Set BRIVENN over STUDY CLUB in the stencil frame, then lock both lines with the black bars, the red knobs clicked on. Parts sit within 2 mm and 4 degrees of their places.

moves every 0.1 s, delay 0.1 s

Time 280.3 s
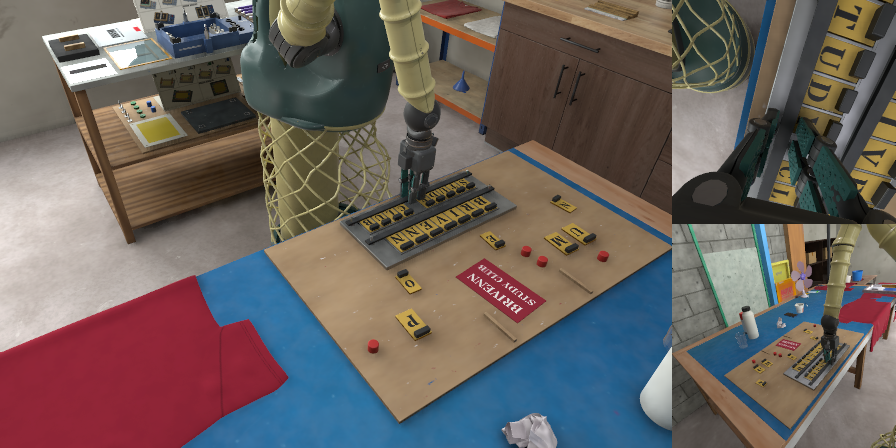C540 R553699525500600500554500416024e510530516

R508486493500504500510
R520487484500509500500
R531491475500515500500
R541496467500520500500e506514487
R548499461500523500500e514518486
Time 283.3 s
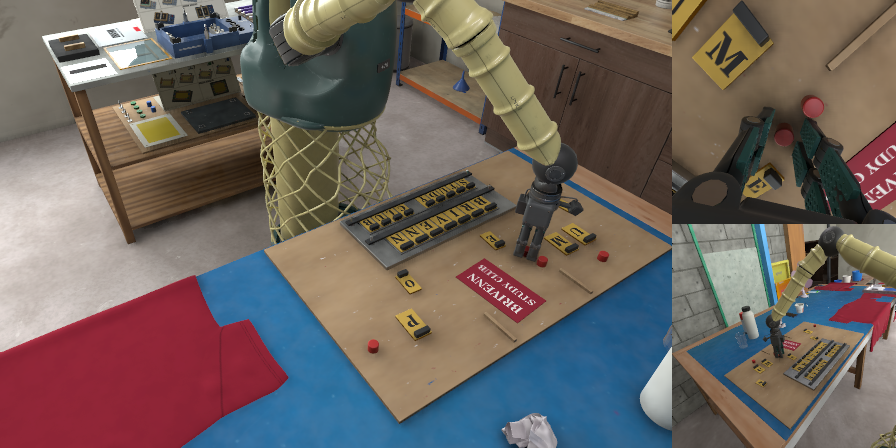C540 R615704475500600500455500411033e537560502

hold
hold
hold
hold
R500495500
R500490501
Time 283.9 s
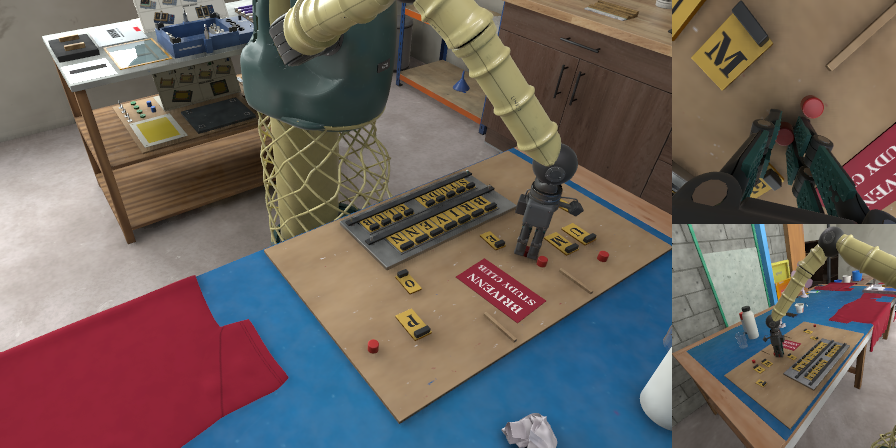C540 R615702475500600500455500411018e536560502

R499484505500498500500
R499480511500495500500
R498479524500488500500
R497481539500481500500
R495487553500474500500e492481511
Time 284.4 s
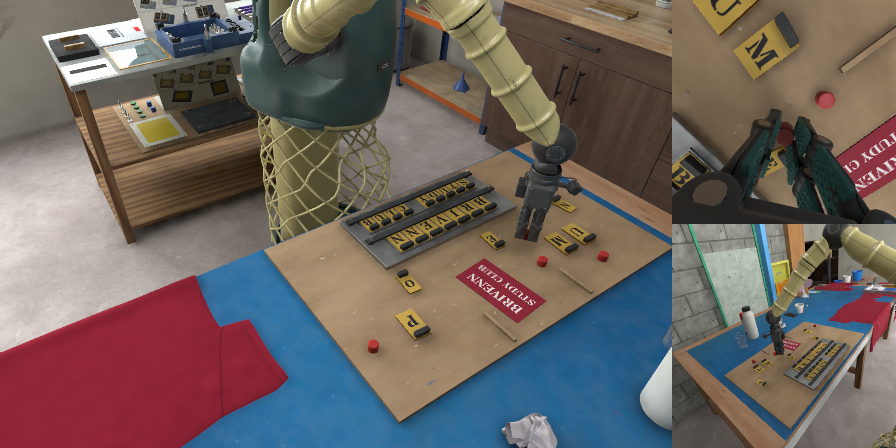C540 R614692488500600499476500403018e532550507

R494492562500470500500e494484510
R494497566501468500500
R494499566501468501500
R494500563501469501500
R495500559501471500500
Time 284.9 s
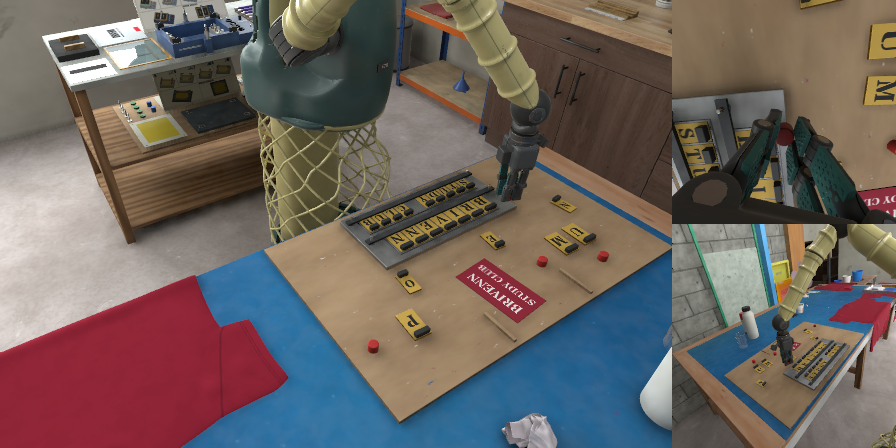C540 R611691520500600499530499405018e533542514

R496501546501477500500e505497507
R497502532501484500500e504501503
R499504517501492500500e503502500
R500503506501497500500
hold
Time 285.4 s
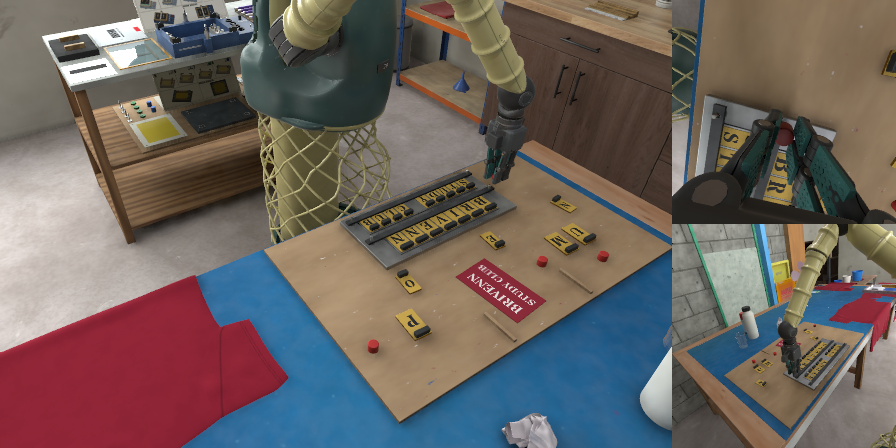C540 R609693535500600500554500416018e536542517

R500500500
hold
hold
hold
R495501498
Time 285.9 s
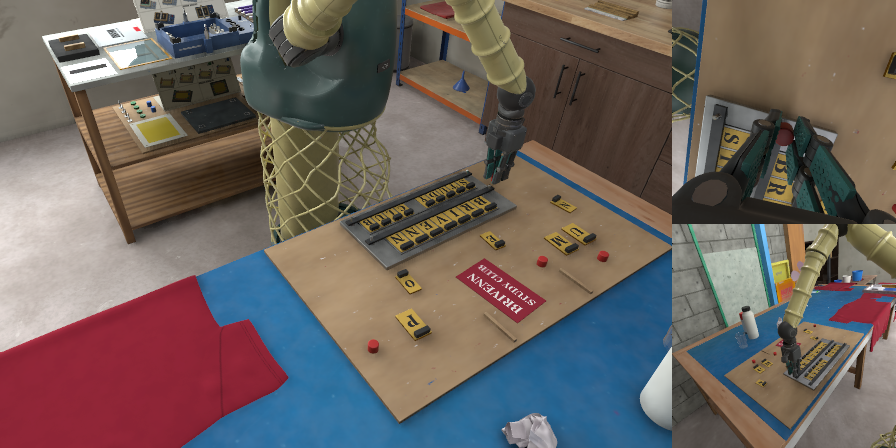C540 R609693535500600500554500416018e536542517

R491502496
R491503496
R494503498
R497504499
R500504500
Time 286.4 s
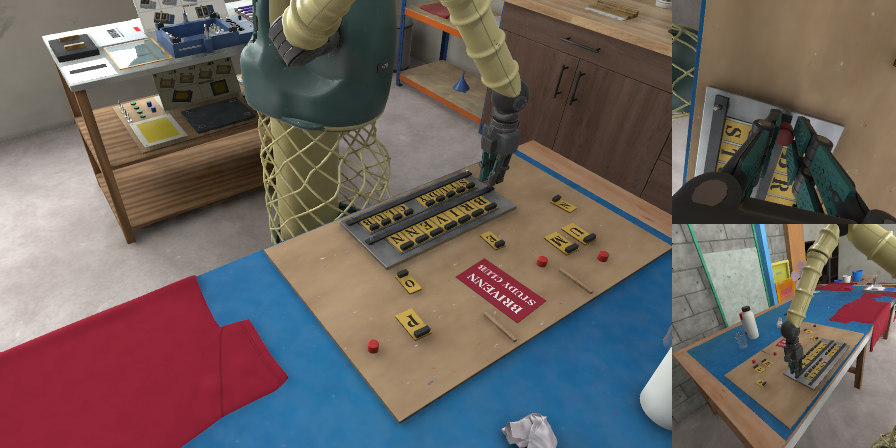C540 R605694534500600500554500416018e534542516

R501504501
R501504502
R501504501
R500504500
R500503500
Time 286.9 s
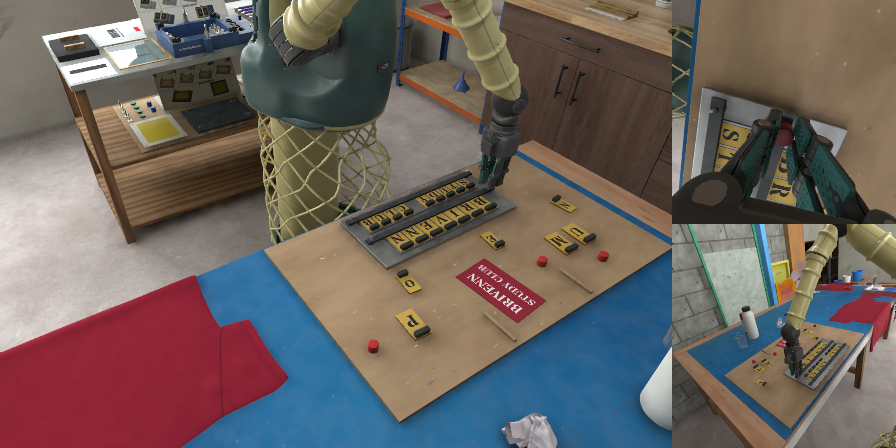C540 R606697534500600500554500416018e536543516

hold
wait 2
R500502500
R500505500
R500507500
R500508500
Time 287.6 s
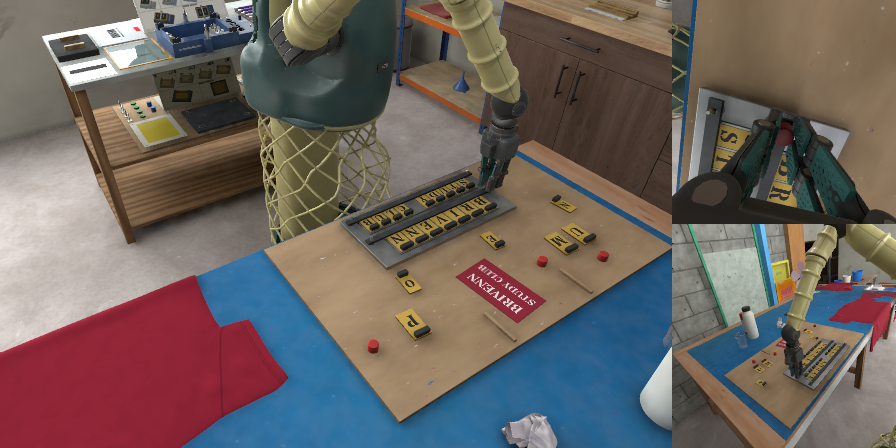C540 R606698534500600501554501416018e537544516

hold
R500507500
R500503500
R500499500
R500497500
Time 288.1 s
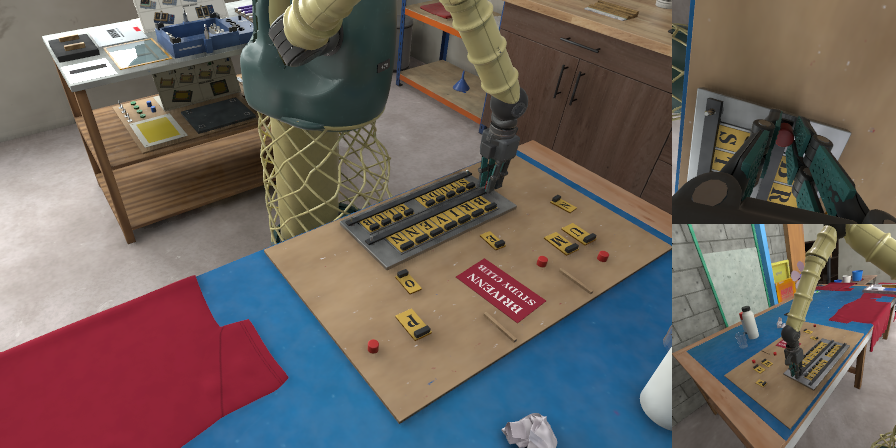C540 R606698534500600500554500416018e538544516

R500495500
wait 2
R500497500
R500499500499500500512
R500500500
R500500500500500500500
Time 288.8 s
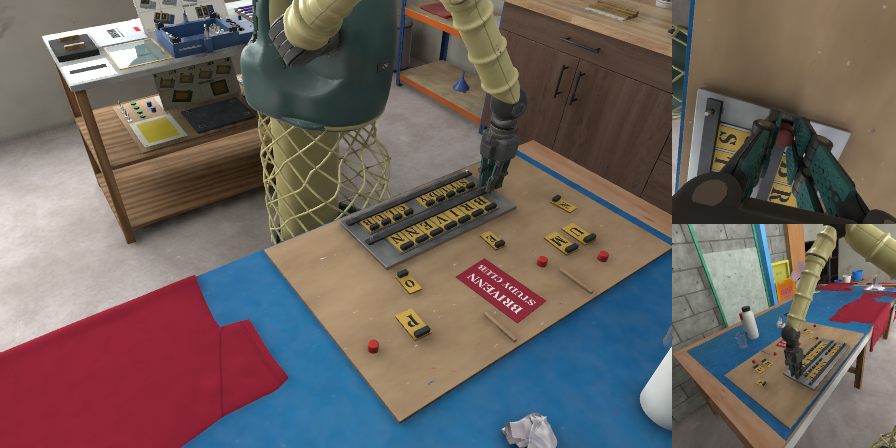C540 R606698534500600500554500416030e538543517

hold
hold
hold
R500500501
hold
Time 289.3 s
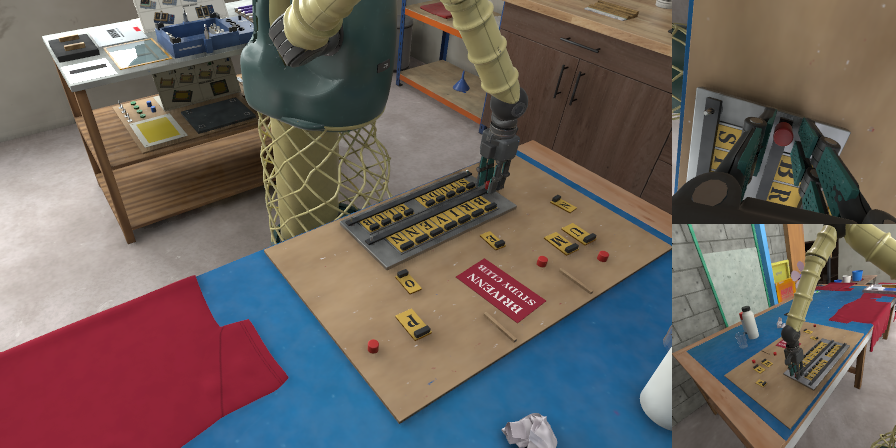C540 R606698534500600500554500416030e538543517

R500498501
R500496501
R501493499
R502490498e491498495
R506490492500500500504
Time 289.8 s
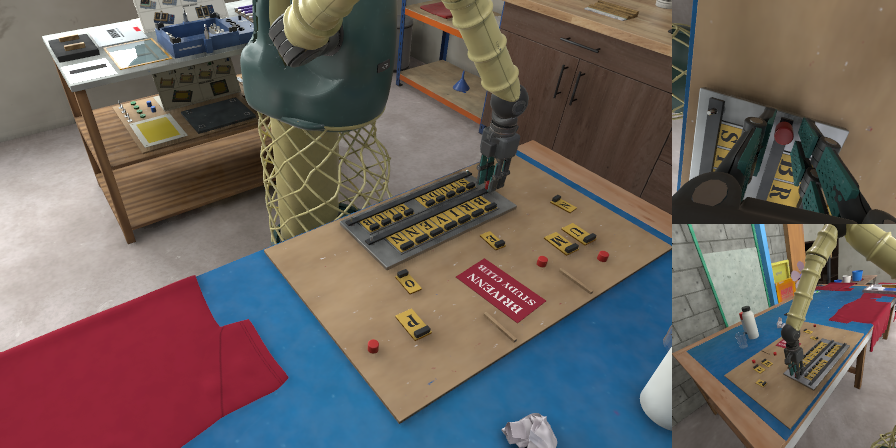C540 R606695534500600500554500416030e536542516

R513494483
R522497474
R531499464
R536500457e504526480
R538501454e507529481
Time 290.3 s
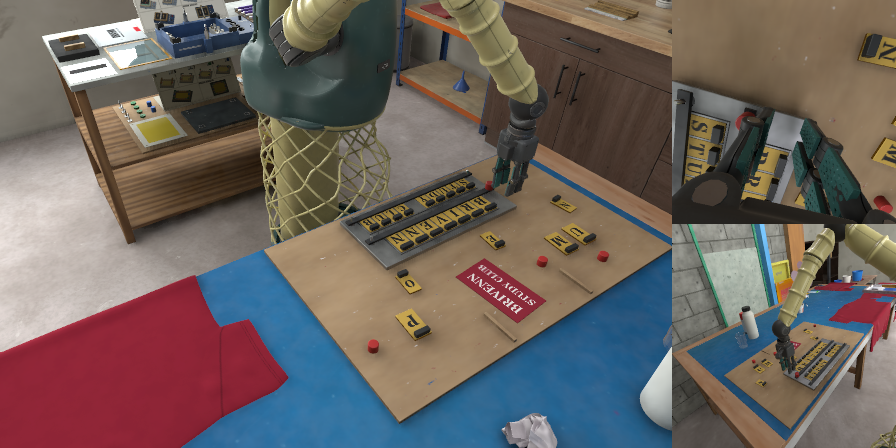C540 R618693520500600500554500416034e535551508

R539501453e510529484
R539500454e512529487
R539500454e515530490
R539500454e518531493
R539501453e520533495
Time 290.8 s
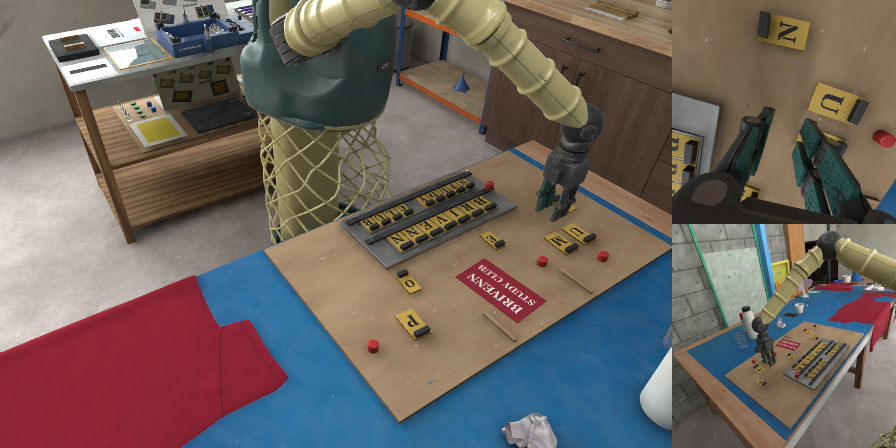C540 R639693494499600501554501416034e543569501

R539501455e522535497
R534502460
R528503467
R520503478
R511503488
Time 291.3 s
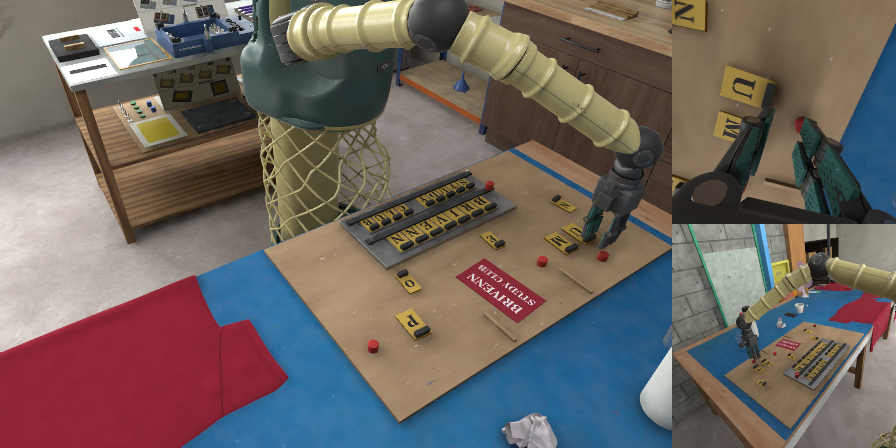C540 R658695472499600501554501416034e554586500

R505502495
hold
hold
hold
hold
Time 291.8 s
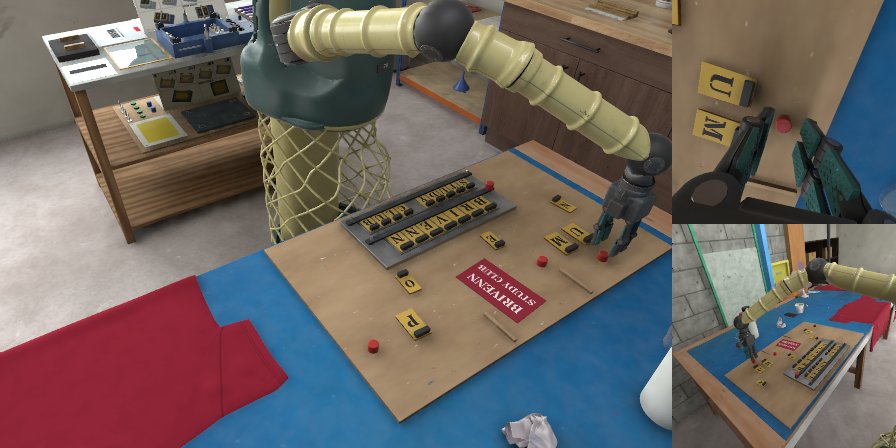C540 R659695471500600500554500416034e555587501

R500505501
R500511501
R500515500
R500515500
R500512500
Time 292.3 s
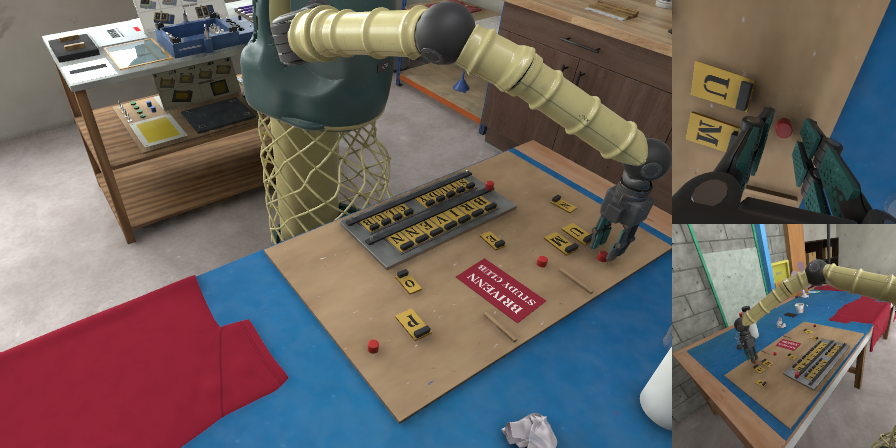C540 R659700471500600500554500416034e556590501

R500508500
R500504501
hold
hold
R500499500500500500466
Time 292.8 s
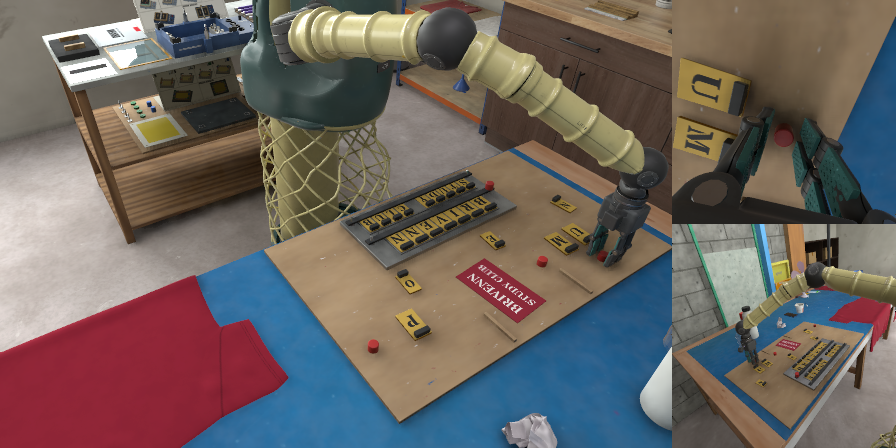C540 R659703471500600500554500416034e556592501

hold
hold
hold
hold
hold
R500496500
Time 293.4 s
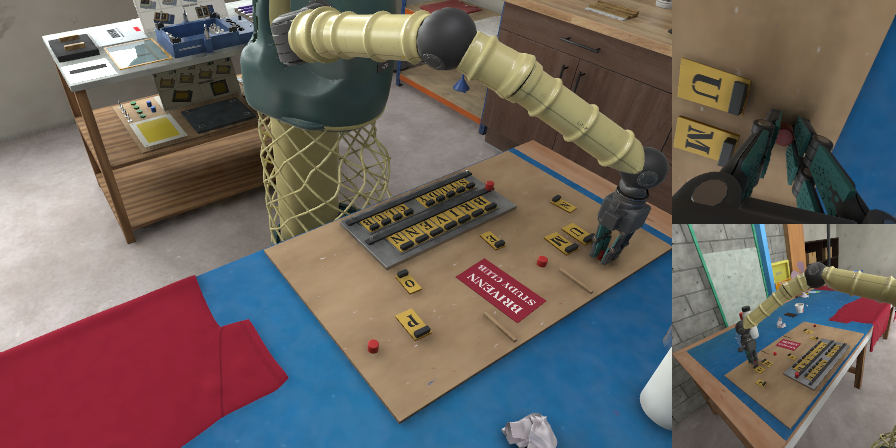C540 R659703471500600500554500416018e556592501

R500491501
R498484504e494490499
R494480509e490483498
R486479519e486472500
R477481531e480464501
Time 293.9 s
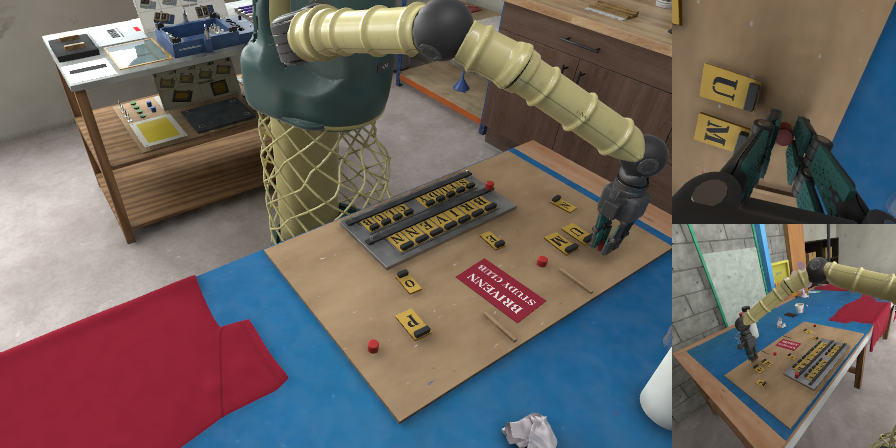C540 R656695475500600500554500416018e552583500

R469486542e477461502
R464491549e477461504
R462496552e480463507
R461499553e483466509
R461500554e485469511
